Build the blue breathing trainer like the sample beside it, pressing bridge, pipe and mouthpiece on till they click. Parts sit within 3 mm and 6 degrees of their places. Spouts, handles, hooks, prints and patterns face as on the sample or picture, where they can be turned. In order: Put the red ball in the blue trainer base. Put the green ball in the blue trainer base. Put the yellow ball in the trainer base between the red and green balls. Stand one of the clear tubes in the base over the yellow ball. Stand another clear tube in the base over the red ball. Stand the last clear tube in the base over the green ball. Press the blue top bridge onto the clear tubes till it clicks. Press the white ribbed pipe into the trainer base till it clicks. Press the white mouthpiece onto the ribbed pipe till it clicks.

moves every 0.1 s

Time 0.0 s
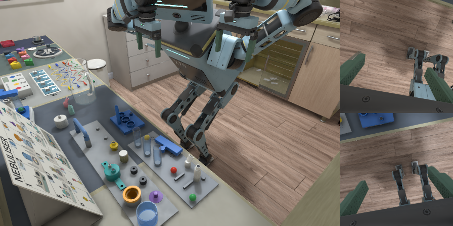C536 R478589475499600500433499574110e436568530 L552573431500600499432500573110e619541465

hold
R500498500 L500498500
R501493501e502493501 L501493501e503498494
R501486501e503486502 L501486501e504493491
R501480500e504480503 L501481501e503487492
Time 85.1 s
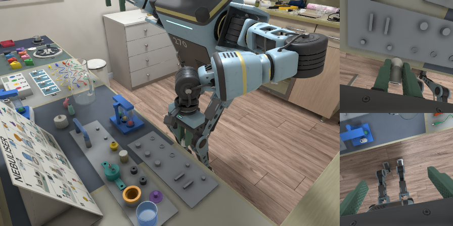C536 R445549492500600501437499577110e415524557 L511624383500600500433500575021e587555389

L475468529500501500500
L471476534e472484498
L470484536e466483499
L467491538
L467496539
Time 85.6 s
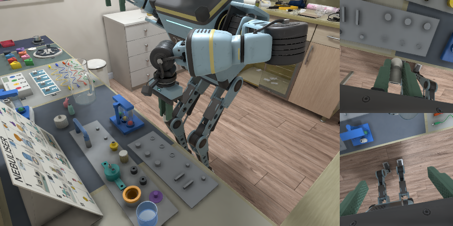C536 R445549492500600501437499577110e415524557 L494615402500600500434500575021e572547388

L467499539500501500500
L467500538e456492506
L466500539e454493509
L466500539e456494511
L467501538e456495514
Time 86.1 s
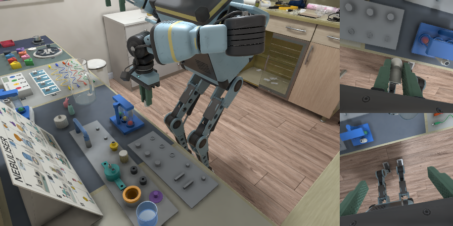C536 R444549492500600501437499577110e415524557 L476615424500600500435500576021e547543391

L467501539
L467503539
L468507538
L469511536e460503523
L472515532499501501500
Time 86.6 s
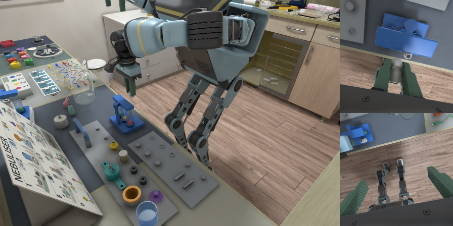C536 R444549492500600501437499577110e415524557 L459619444501600500435500576021e524544402

L482516521
L491515510
L498509502501500500500
hold
L500500500
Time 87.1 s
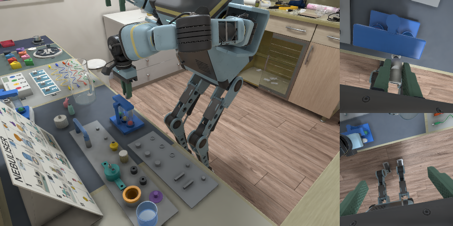C536 R445549492500600501437499577110e415524557 L455623448500600500435500576021e517547406

hold
hold
hold
L500506500
L501513500
L501515499
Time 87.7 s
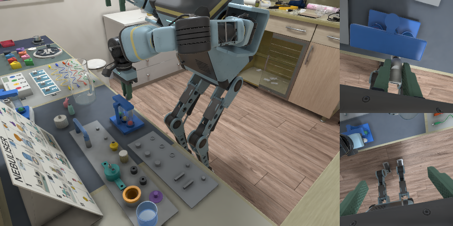C536 R445549492500600501437499577110e415524557 L455626449500600500435500576021e516549406

L501512499
L500510500
L500509500
L500508500
L500509500500501500500
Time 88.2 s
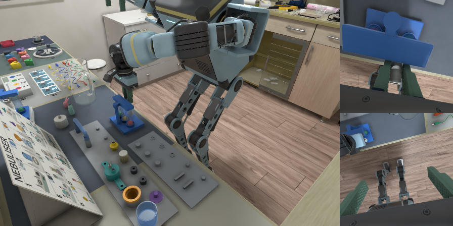C536 R445549493500600501437499577110e415524557 L456631449500600500435500576021e516552406

L500510500
L500512500
L500512500
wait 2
L500506500
L500503500
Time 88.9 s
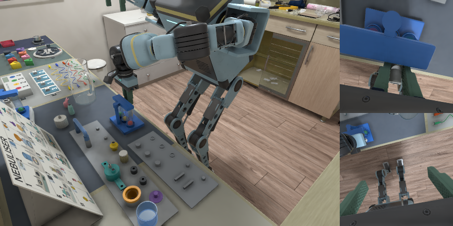C536 R445549493500600501437499577110e415524557 L456632449500600500436500577021e516553406

L500500500
L500498500e498497502
Le500495501
hold
L499498500
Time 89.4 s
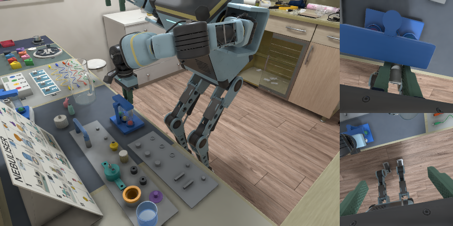C536 R445548492500600501437499577110e415523557 L456632449500600500436500577021e516552406

hold
hold
hold
L500500500
L500501500500500500510
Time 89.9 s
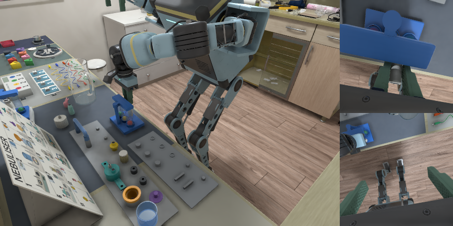C536 R445549492500600501437499577110e415524557 L456632449500600500436500577021e515552406

hold
hold
hold
hold
hold
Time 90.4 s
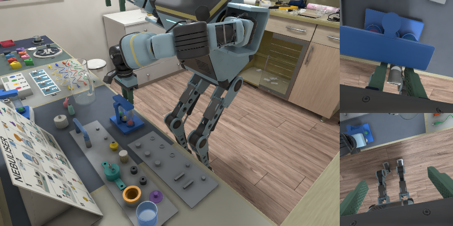C536 R445549492500600501437499577110e415524557 L456632449500600500436500577031e515552406

L500499500
L500493500
L500485500
L500472500
L500460501
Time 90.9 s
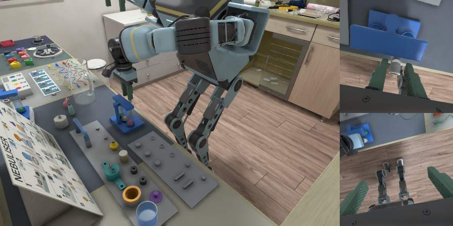C536 R444549492500600501437499577110e415524557 L456623448500600500436500577031e517549406

L503453503e508473501
L508453506500500500540e510472501
L516460513500500499540e510476501
L521469518500499499540e509480501
L519479516500499500539e508486500
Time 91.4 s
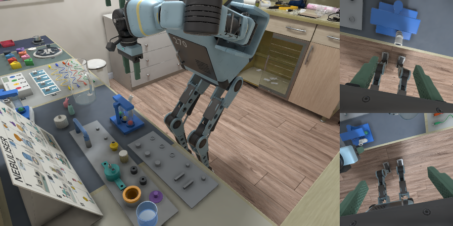C536 R445549492500600501437499577110e415524557 L462603454501600500436500577065e522535406

L512488511500500500500e505491500
L506496505
hold
L500500500
hold
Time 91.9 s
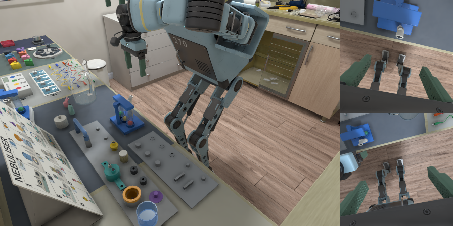C536 R444549492500600501437499577110e415524557 L465600457501600500436500577090e523533407

hold
hold
hold
hold
hold
